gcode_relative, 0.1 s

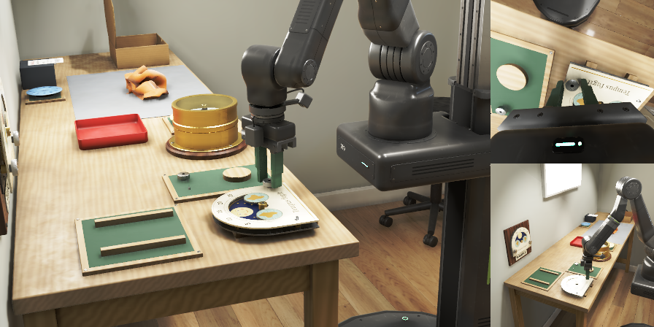R 432 183 48, 0 0 -100, -38 92 0, 33. Base. Camera 803 1441 564, -23 -91 -35, -96 26 -4

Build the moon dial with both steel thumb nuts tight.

G91 G1 X0.5 Y-0.2 Z0.2 A-0.1 B0.1 C0.1 S0.2
